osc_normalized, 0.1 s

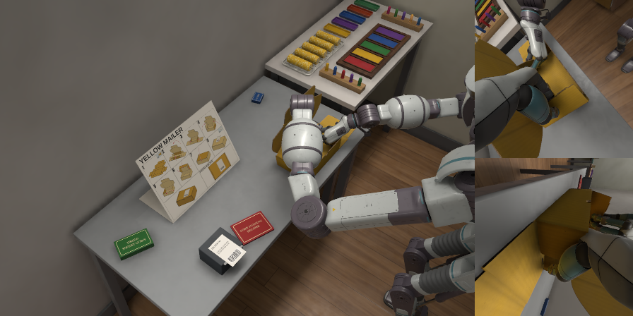R 678 -239 34, 85 -20 -48, 18 98 -10, 0, tips 22 48 152, 31 66 155, 6 63 152. L 670 -14 125, 16 44 -89, 16 87 46, 2, tips 21 -47 152, 27 -70 154, 6 -70 154. Base. Camera 242 1212 1528, 33 -57 -75, -87 -50 0

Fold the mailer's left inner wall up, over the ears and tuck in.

[0.000, 0.000, 0.000, 0.000, 0.000, 0.000, 1.00, 0.000, 0.000, 0.000, 0.000, 0.000, 0.000, 0.000, 0.000, 0.000, 0.005, 0.037, 0.038, -0.075, 0.014, 0.001, 0.83, 0.006, 0.033, 0.007, 0.006, -0.026, 0.006, 0.000, -0.033, 0.001, 0.000, 0.000, 0.000]
